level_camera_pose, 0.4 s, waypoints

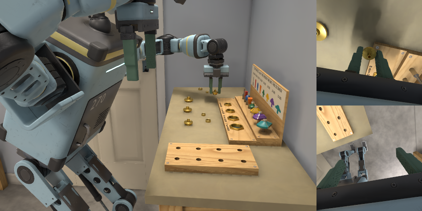R -35 95 501, 0 100 -1, -25 -1 -97, 110. L 260 339 1137, 0 100 0, 99 0 -12, 28. Base. Camera 396, -1 33 94, 100 4 0
R491524375500600499475499403110 L565585534500600500599500488028 B500500500

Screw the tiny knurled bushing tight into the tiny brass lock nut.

R491524375501600499475499403110 L573583514500600500600500498001
